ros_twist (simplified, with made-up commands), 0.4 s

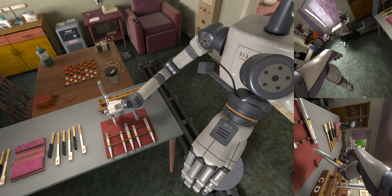R 522 -578 959, 5 -73 -68, 97 -13 21, 17, tips 14 31 124, 23 63 125, 6 64 125, -10 43 56, -22 42 51. L 572 88 1416, 0 0 -100, -100 0 0, 96, tips 15 12 123, 21 -106 124, 4 -106 125, -13 -107 122, -28 -104 102. Base. Camera 748 147 1816, -40 -55 -74, -74 67 -10

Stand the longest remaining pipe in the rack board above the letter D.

right_twist: {linear: {x: -0.075, y: -0.101, z: 0.086}, angular: {x: -0.70, y: 0.21, z: 0.06}}
right_gripper: {position: 0.003}
right_thumb: {thumb_x: 0.000, thumb_y: 0.000, thumb_z: 0.000}
right_index: {index_x: 0.000, index_y: 0.000, index_z: 0.000}
right_middle: {middle_x: 0.000, middle_y: 0.000, middle_z: 0.000}
right_ring: {ring_x: 0.000, ring_y: 0.000, ring_z: 0.000}
right_little: {little_x: 0.000, little_y: 0.000, little_z: 0.000}
left_twist: {linear: {x: 0.000, y: 0.000, z: 0.000}, angular: {x: 0.00, y: 0.00, z: 0.00}}
left_gripper: {position: 0.096}
left_thumb: {thumb_x: 0.000, thumb_y: 0.000, thumb_z: 0.000}
left_index: {index_x: 0.000, index_y: 0.000, index_z: 0.000}
left_middle: {middle_x: 0.000, middle_y: 0.000, middle_z: 0.000}
left_ring: {ring_x: 0.000, ring_y: 0.000, ring_z: 0.000}
left_little: {little_x: 0.000, little_y: 0.000, little_z: 0.000}
cmd_vel: {linear: {x: 0.000, y: 0.000}, angular: {z: 0.000}}
